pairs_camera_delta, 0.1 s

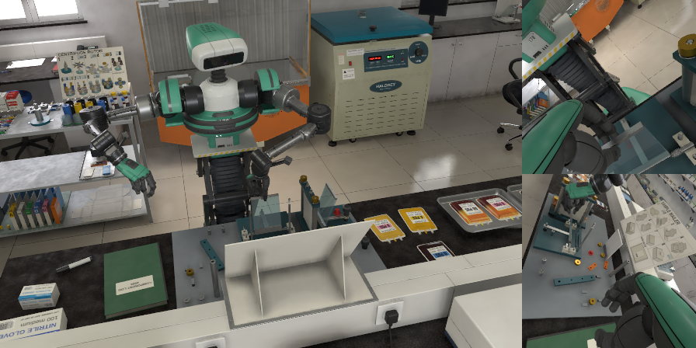R -412 62 1594, 4 85 53, 95 13 -28, 31, tips 15 24 124, 24 70 126, 6 70 125, -10 40 66, -21 39 60. L 12 87 1756, 10 91 41, 20 38 -90, 3, tips 16 -36 124, 24 -54 125, 7 -54 125, -10 -43 56, -22 -42 51. Base. Camera 1187, -4 -85 -52

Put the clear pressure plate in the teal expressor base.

R: position x=+0 y=+0 z=+0 thumb thumb_x=+0 thumb_y=-1 thumb_z=+0 index index_x=+0 index_y=+0 index_z=+0 middle middle_x=+0 middle_y=-1 middle_z=+0 ring ring_x=+0 ring_y=+0 ring_z=+0 little little_x=+0 little_y=+0 little_z=+0 | L: position x=-1 y=-3 z=+3 rotation rx=-1.8 ry=+0.2 rz=-0.2 grip=-3 thumb thumb_x=+4 thumb_y=-27 thumb_z=-12 index index_x=-4 index_y=+13 index_z=-6 middle middle_x=-1 middle_y=+11 middle_z=-5 ring ring_x=+0 ring_y=+0 ring_z=+0 little little_x=+1 little_y=+1 little_z=+0 | base forward=+0 left=+0 turn_left=+0.0
